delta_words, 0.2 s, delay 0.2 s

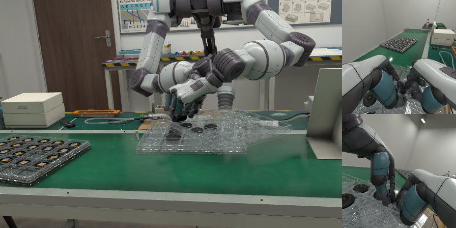R 2 378 1269, -18 89 -41, -83 -36 -43, 0, tips 30 54 100, 26 59 154, 8 54 93. L 23 358 1233, -24 88 41, 87 0 50, 30, tips 21 -23 153, 22 -93 155, 9 -55 92. Base. Camera 441, -2 27 96, 100 6 0

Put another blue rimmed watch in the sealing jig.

R right 0t500500500i499502501m500500500 L left 1 down 4 away 2 tipaway 0 close 1t500500500i499500500m500500500
